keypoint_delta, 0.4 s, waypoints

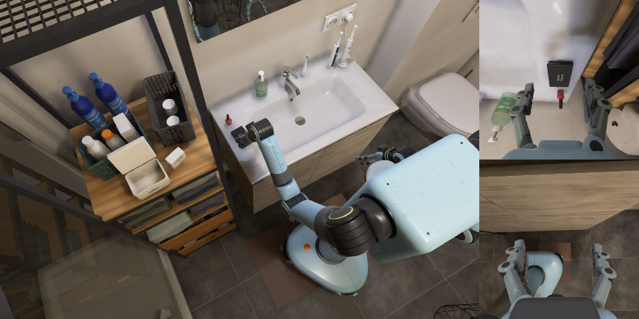R 551 1250 579, -23 86 45, 88 0 47, 104. L -21 1084 599, -24 90 36, -85 -1 -53, 85. Camera 2094, -5 91 41, 100 5 0

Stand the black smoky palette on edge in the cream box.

R500500500 L497513505499499499500500499
